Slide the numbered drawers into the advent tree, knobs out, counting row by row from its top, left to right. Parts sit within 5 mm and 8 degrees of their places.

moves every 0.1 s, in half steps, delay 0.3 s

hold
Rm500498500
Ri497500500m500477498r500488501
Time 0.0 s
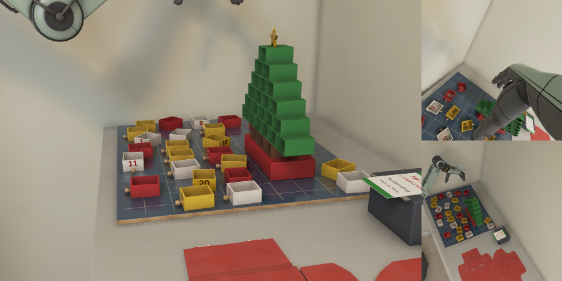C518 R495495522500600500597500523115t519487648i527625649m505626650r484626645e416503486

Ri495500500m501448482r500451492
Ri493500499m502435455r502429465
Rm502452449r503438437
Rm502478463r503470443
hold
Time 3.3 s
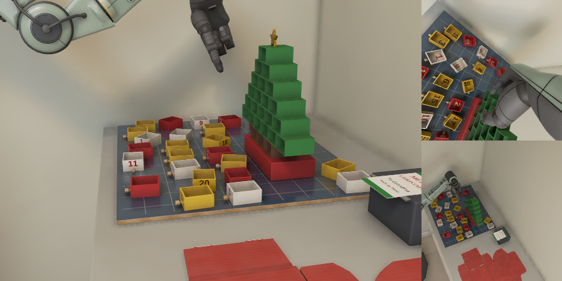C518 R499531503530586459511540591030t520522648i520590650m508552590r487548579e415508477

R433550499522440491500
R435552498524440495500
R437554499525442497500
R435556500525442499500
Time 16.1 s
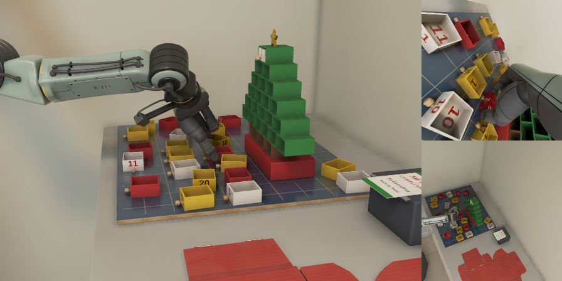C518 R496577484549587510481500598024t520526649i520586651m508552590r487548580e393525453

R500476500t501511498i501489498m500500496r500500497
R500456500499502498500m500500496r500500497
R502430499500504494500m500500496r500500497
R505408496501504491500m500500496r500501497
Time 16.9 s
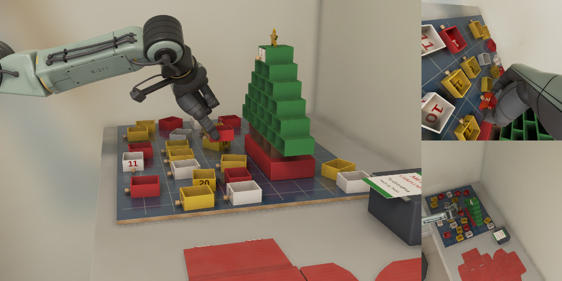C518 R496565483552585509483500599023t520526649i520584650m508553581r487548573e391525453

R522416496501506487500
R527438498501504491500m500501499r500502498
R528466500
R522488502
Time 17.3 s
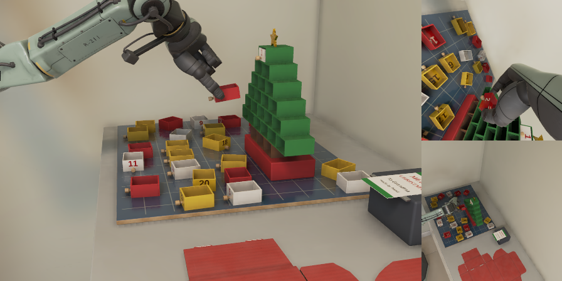C518 R499542481563578507489500599023t520526649i520584650m508553577r487550569e391525453

R512498502
R503500501501500497500
hold
hold
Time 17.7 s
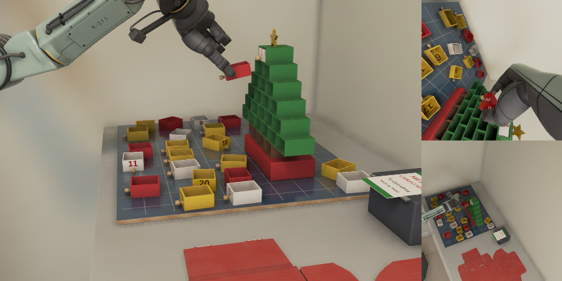C518 R505530481567574506491500600024t520526649i520584650m508554576r487552567e397523453

R509500501
R518498502
R516496502501498502500
R510498503
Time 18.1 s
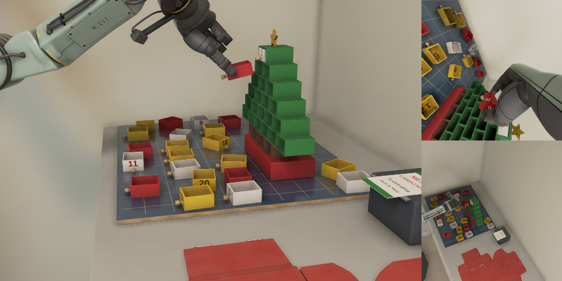C518 R506530481568573506491500600024t520526649i520584650m508554576r487552567e397523453

R504504505
R501510508501500502500
R507506506500500504500
R513496501498498507500
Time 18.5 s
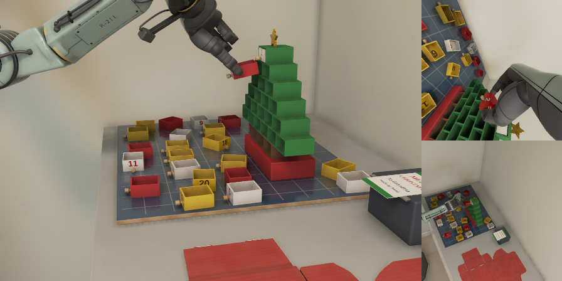C518 R509530482567574507490500600024t520526649i520584650m508554576r487552567e400521452

R523488497498492516500
R531484496498488522500
R538486498498488522500
R537490500497488519500
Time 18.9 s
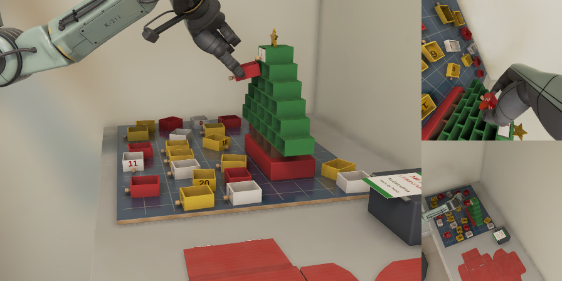C518 R510531483565576507490500599024t520526649i520584650m508554576r487552567e402520453

R522494502498492512500
hold
hold
hold
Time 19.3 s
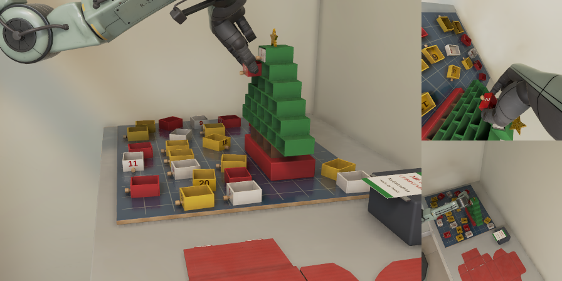C518 R516529482552585510482499598024t520526649i520584650m508554576r487552567e418508452

Rt500508499i501492498
Rt500503500i500497500
Rt500499500i500501500
hold
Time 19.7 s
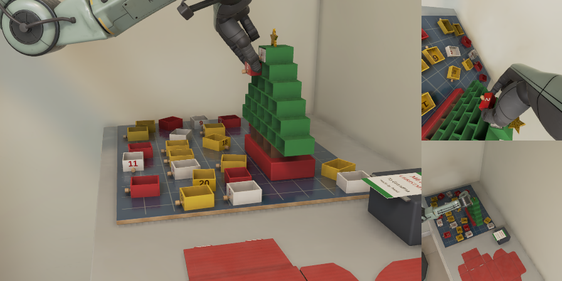C518 R518528483549586511479499598024t520526649i520584650m508554576r487552567e420506452

Rt500499500i500501500
Rt500499500
Rt500497500i500503500
Rt501496500i500504500
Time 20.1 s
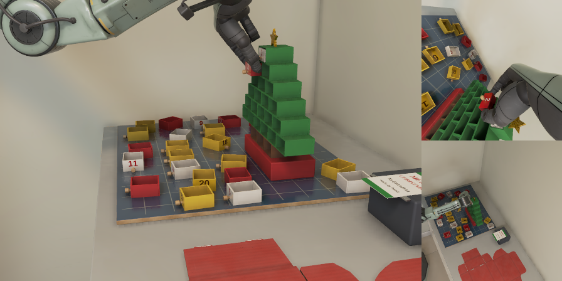C518 R518528483549586511480499598026t520525649i519586650m508554576r487552567e420506452

Rt500497500m500500501r500499501
Rt500499500m500499506r500498506
R497498499t500501500m500498509r500496508
R481500497m500498509r500497508
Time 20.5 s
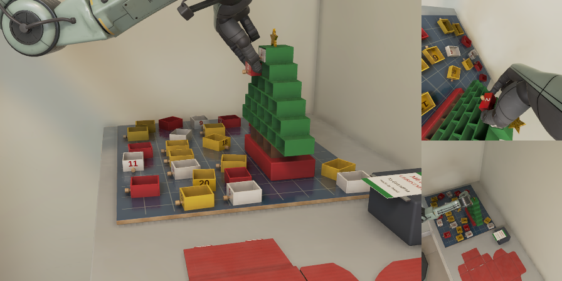C518 R518528483549586511480499598029t519523649i519587651m508554576r487552567e420506452

R464502495498502501500m500500507r500499506
R457508506m500500505r500500505
R462514524
R477514535
